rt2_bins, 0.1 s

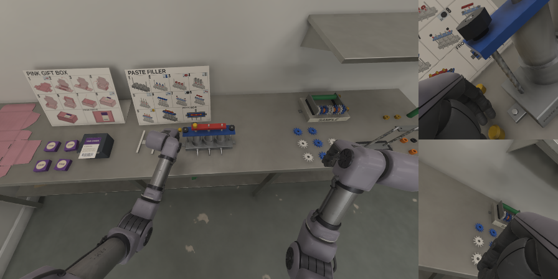R 562 -291 262, 0 0 -100, 100 0 0, 0, tips 14 39 124, 21 49 125, 5 48 125, -11 41 60, -27 38 55. L 583 325 26, 0 0 -100, -98 -19 0, 28, tips 15 -25 124, 22 -69 125, 5 -68 126, -11 -40 67, -27 -38 59. Base. Head 18 59. Camera 225 21 775, 50 16 -85, 31 -95 0

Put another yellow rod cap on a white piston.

0 128 128 128 128 128 128 255 128 128 128 128 128 128 128 128 128 128 128 128 128 128 128 128 128 126 128 128 128 202 128 128 128 128 129 128 128 129 128 128 128 128 128 128 128 128 128 128 128 128
